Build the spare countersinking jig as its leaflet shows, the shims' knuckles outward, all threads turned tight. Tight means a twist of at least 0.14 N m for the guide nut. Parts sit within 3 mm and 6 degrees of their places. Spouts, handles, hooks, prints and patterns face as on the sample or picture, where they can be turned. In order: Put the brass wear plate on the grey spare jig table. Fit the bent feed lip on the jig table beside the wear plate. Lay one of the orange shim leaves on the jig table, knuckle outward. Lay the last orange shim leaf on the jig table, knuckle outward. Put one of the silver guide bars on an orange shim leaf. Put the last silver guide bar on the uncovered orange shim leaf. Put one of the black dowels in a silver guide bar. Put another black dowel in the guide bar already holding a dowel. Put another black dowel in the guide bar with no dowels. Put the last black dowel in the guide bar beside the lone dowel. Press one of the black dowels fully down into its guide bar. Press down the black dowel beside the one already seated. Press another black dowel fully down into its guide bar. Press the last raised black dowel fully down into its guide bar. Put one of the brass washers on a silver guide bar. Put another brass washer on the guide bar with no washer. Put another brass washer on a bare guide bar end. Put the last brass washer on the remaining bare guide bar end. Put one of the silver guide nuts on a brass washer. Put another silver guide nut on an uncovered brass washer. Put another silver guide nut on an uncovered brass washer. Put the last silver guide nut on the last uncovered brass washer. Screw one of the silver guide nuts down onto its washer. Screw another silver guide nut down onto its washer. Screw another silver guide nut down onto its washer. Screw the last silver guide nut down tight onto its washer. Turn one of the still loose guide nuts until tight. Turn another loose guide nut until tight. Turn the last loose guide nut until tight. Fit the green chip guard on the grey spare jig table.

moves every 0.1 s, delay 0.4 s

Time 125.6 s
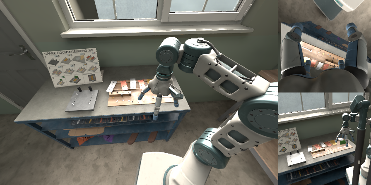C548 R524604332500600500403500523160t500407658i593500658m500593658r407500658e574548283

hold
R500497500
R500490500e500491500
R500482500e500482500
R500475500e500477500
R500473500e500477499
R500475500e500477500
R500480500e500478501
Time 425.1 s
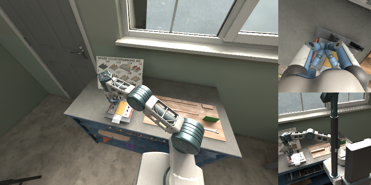C547 R452665381506599510579501439005t500488658i512500658m500512657r488500657e501594328

R500497500498478498500t500501499i499500500m500497499
R500498500497457496500t500501500i500500501m500499500r501500500
R500498500497446495500t500500501m500500501r500500501
R500499499496445494500m500500499r500500499
R500500500496445494500m500500499r500500499
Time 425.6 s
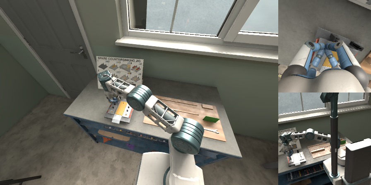C548 R452665381507599510580501440004t500488657i512500657m500512657r488500657e500593328

R500500500496444495500t500500499r501500499
R500499500496444495500m500499500
R501500500496445495500m500499500r501500500
R500500500496445494500
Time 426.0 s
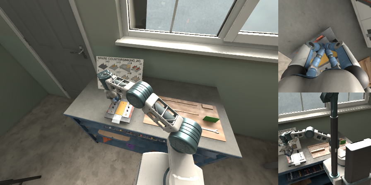C548 R452664381507599510600492506006t500487658i513500658m500513658r487500658e500587328

R500500500496444494500t500501500e498499500
R500499500496444495500
R501500500496445495500
R500500500497445495500
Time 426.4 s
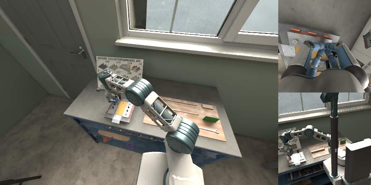C548 R452664381507599510563488577007t500487658i513500658m500513658r487500658e500583328

R500500500497445494500
R500500500496444494500
R500500499496444494500
R500500500496445494500
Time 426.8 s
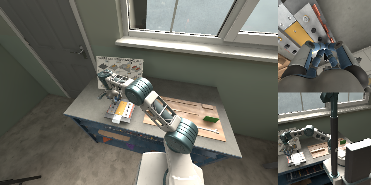C548 R452664381506599510476492597006t500487658i513500658m500513658r487500658e500581328

R500500500496445494500
R500500500496444494500
R500500500496444495500e502501500
R500499500497445495500
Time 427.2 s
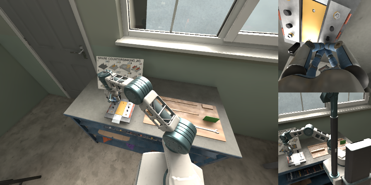C548 R452664381507599510413501549006t500487658i513500658m500513658r487500658e499580328

R501500500497445495500
R500500499496444494500
R500500500496444494500
R500500500496445494500
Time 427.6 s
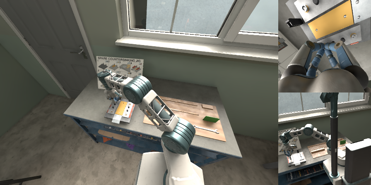C548 R452664381507599510403508479006t500487658i513500658m500513658r487500658e499580328

R500500500497445495500
R500500500497445495500
R501500500497448495500
R501503500498467496500
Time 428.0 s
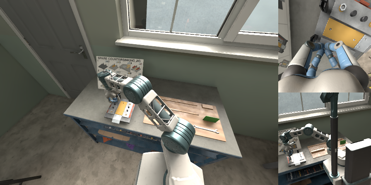C548 R452664381507599510449512415006t500487658i513500658m500513658r487500658e498579328

R501506500499491499500
R500506501501520502500
R501504501503543504500e501504501
R500504501504555505500i499500499e502505500
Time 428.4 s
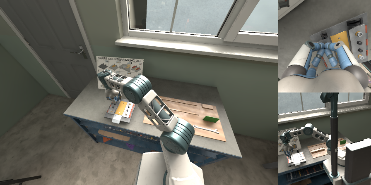C548 R452664381506599510526508404006t500487658i513500658m500513658r487500658e498578328

R501503501504557506500t500501499
R501503500503557506500r502500499
R501503500503557506500m500498499
R501503500504557505500m500497499
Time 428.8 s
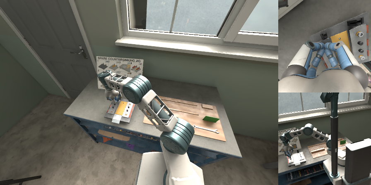C547 R452665381507599510507510401007t500487658i513500658m500513658r487500658e498579328

R500503500504557505500i498500499
R500503501503557506500t500502500r503500499
R501503501503557506500m500497499e503505502
R501503500504557506500
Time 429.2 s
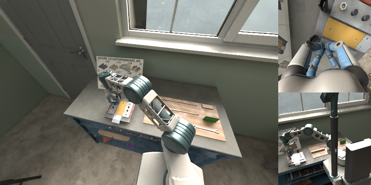C548 R452665381506599510424511435007t500487657i513500658m500513658r487500658e498579328

R501503500504556505500t500502499m500496499
R500503500503556505500
R500503501503557506500i497500499r503500499
R501503501504557506500m500495498
